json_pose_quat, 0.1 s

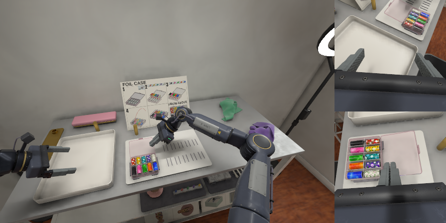R 542 -55 838, -1 70 -71, 100 1 -1, 1. L 472 283 915, 32 -69 -64, -91 -43 0, 110. Base. Camera 57 -19 1414, 77 -18 -61, -23 -97 0
{"right": {"position": [0.542, -0.055, 0.838], "rotation": [0.273, -0.653, -0.655, -0.266], "gripper": 0.001}, "left": {"position": [0.472, 0.283, 0.915], "rotation": [0.228, 0.765, -0.485, 0.356], "gripper": 0.110}, "base": [0.000, 0.000, 0.000]}

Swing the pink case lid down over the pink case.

{"right": {"position": [0.578, -0.093, 0.829], "rotation": [0.290, -0.644, -0.647, -0.286], "gripper": 0.000}}
